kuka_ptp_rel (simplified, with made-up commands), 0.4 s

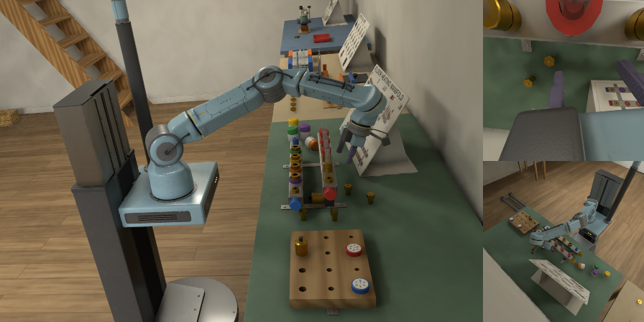R joints -22 67 -63 60 3 116 97, 657 -33 929, -33 -9 -94, -27 96 0, 72. Torso joints 488. Base. Camera 538 -1337 1591, -15 89 -44, 99 11 -11

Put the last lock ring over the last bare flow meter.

PTP_REL {A1 3.06, A2 6.17, A3 3.82, A4 -7.30, A5 -12.07, A6 10.88, A7 -2.76}
